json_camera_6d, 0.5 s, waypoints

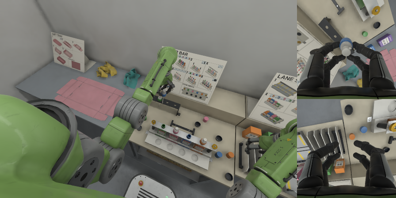R 530 263 620, 0 61 80, -85 -42 32, 37, tips 18 -26 147, 18 26 147, -18 26 146, -18 -26 147. L 85 -47 772, 0 59 81, -90 35 -25, 27, tips 18 20 147, 18 -23 147, -18 -10 143, -18 9 144. Base. Camera 849, 0 -60 -80
{"right": {"position": [0.530, 0.263, 0.620], "rotation": [-0.527, 0.675, -0.516, -0.850, -0.422, 0.316], "gripper": 0.037, "thumb": [0.018, -0.026, 0.147], "index": [0.018, 0.026, 0.147], "middle": [-0.018, 0.026, 0.146], "ring": [-0.018, -0.026, 0.147]}, "left": {"position": [0.085, -0.047, 0.772], "rotation": [0.433, 0.726, -0.535, -0.901, 0.350, -0.255], "gripper": 0.027, "thumb": [0.018, 0.020, 0.147], "index": [0.018, -0.023, 0.147], "middle": [-0.018, -0.010, 0.143], "ring": [-0.018, 0.009, 0.144]}, "base": [0.000, 0.000, 0.000]}

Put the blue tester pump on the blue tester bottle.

{"right": {"position": [0.530, 0.263, 0.620], "rotation": [-0.527, 0.675, -0.516, -0.850, -0.422, 0.317], "gripper": 0.037, "thumb": [0.018, -0.026, 0.147], "index": [0.018, 0.026, 0.147], "middle": [-0.018, 0.026, 0.146], "ring": [-0.018, -0.026, 0.147]}, "left": {"position": [0.191, 0.078, 0.668], "rotation": [0.550, 0.667, -0.503, -0.835, 0.441, -0.328], "gripper": 0.013, "thumb": [0.018, 0.011, 0.144], "index": [0.018, -0.011, 0.143], "middle": [-0.018, -0.009, 0.143], "ring": [-0.018, 0.009, 0.143]}, "base": [0.000, 0.000, 0.000]}
